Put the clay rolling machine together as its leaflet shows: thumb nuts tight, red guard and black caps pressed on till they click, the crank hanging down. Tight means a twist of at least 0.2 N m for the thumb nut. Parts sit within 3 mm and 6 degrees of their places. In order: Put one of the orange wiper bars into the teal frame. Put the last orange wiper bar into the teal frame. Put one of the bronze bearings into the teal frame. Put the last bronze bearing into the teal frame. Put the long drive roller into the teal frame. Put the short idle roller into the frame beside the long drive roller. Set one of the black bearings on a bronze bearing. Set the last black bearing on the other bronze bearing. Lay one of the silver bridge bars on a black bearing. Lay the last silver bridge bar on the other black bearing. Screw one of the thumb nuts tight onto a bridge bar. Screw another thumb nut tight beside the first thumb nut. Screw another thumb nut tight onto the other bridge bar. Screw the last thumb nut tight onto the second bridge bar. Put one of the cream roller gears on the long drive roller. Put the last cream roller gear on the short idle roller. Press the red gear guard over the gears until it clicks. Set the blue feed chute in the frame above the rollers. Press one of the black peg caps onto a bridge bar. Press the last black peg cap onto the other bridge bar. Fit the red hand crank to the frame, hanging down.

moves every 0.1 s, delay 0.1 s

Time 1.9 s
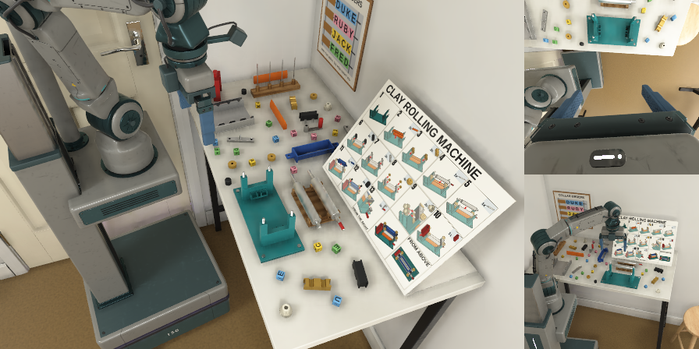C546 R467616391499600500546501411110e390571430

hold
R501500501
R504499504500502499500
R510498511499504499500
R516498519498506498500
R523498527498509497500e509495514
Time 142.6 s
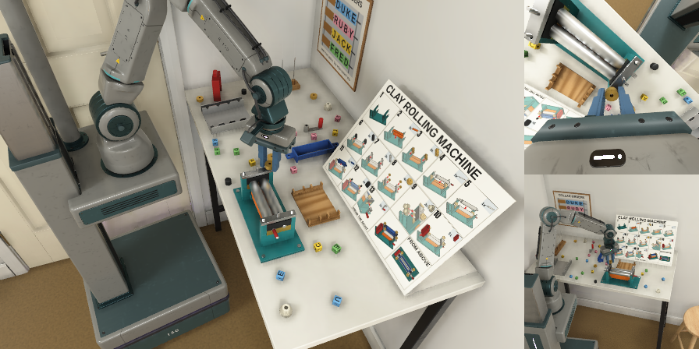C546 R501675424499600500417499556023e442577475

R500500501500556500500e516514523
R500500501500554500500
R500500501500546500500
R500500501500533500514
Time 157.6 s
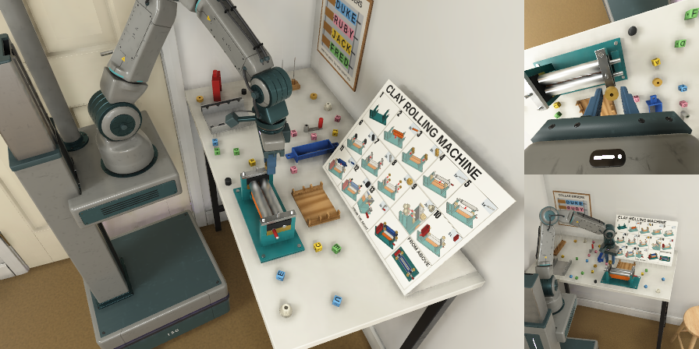C546 R501675424499600501484499599033e446581482

R500486500
R500490500
R500495500
hold
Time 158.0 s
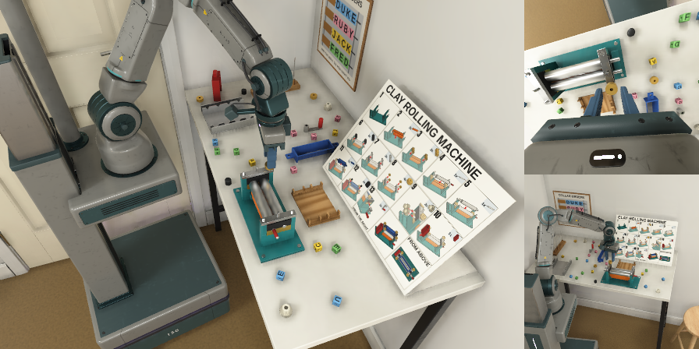C546 R501670424499600501483499598033e444580482

hold
hold
R503500509500491500507
R507500519500481500500
R511500530500471500500
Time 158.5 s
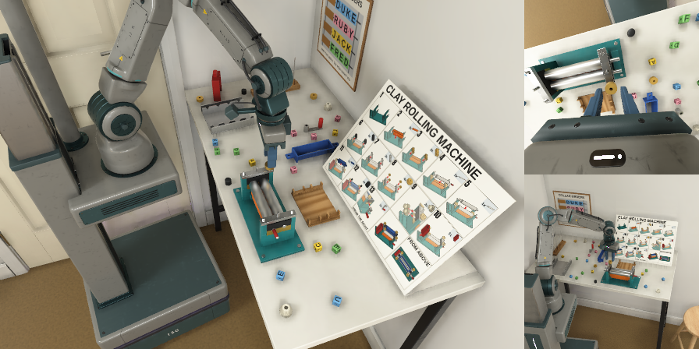C546 R502670425499600501478499598040e443579482

R514500537500463500500
R515500542500459500500
R515499542500458500500
R516499543500457500500
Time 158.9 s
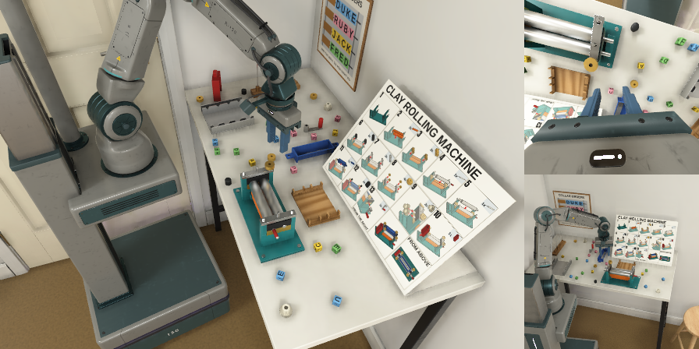C546 R507670440499600500433499574040e438577482

R516500543500457500500
R516500543500458500500
R515500542501458500500
R515500542501458500500
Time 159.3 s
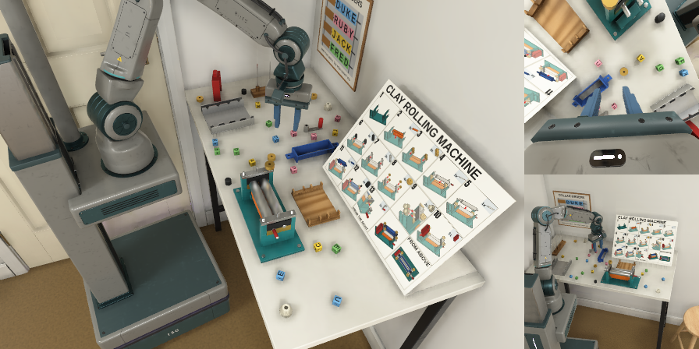C546 R514670459499600499402499519040e437577484

R516500542500458499500
R516500543500458499500
R515500543501457500500
R515500543501457500500
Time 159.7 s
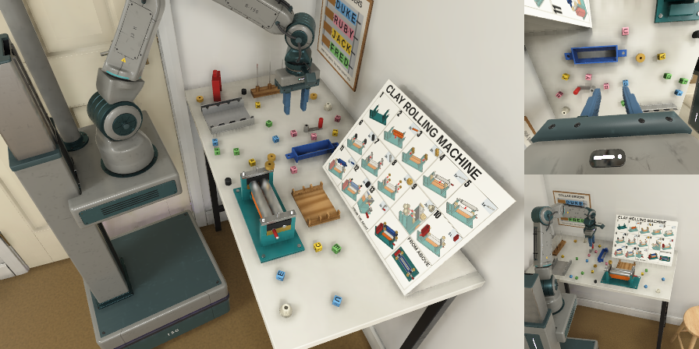C546 R521670477500600499410499457040e439579486

R516501543500458500500
R516500543500458500500
R515500543500458500500e514512512
R515500542500458500500e514513512
